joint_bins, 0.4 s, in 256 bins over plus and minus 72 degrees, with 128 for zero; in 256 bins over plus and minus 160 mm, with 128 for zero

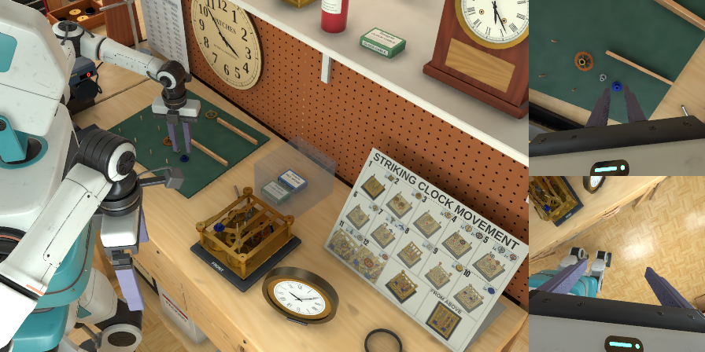R joints 158 55 -114 109 -43 110 -125, 301 -265 411, 0 0 -100, 0 -100 0, 128. L joints 78 92 -90 118 -95 79 -79, 333 441 58, 0 0 -100, 97 -26 0, 29. Torso joints 353. Base. Camera 465 -866 1199, 6 71 -70, 100 -10 -1

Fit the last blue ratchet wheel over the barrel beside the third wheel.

128 128 128 128 128 128 128 255 123 126 124 126 124 120 129 58 128 128 128 128
